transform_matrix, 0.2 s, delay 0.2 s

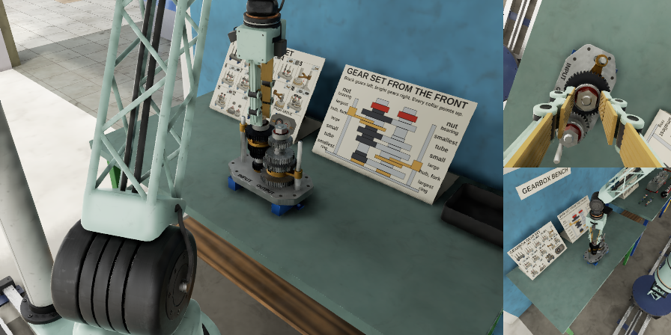R 659 348 243, 0 0 -100, 96 28 0, 41. Camera -160 -394 798, 61 57 -55, 69 -73 0
matrix: -0.283 0.959 0.000 0.659 0.959 0.283 0.002 0.348 0.002 0.000 -1.000 0.243; gripper: 0.041

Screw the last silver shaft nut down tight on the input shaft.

matrix: -0.815 0.579 -0.001 0.659 0.579 0.815 0.002 0.348 0.002 0.001 -1.000 0.244
